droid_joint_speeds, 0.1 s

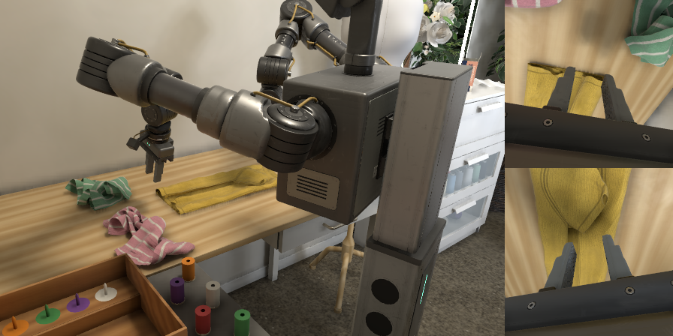R joints 119 14 -121 136 -63 -8 116, 421 -151 905, 25 -4 -97, -97 -1 -25, 35. L joints 107 21 -112 104 -66 -3 70, 569 145 896, 26 -5 -96, 94 -20 26, 35. Torso joints 663. Base. Camera -304 893 1392, 53 -76 -39, -81 -59 4

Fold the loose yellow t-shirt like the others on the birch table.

[0.11, -0.13, -0.12, -0.01, 0.15, 0.03, 0.06, 0.68, -0.01, 0.06, 0.00, 0.03, 0.03, -0.01, -0.03, 0.68, 0.000, 0.000, 0.000, -0.02]
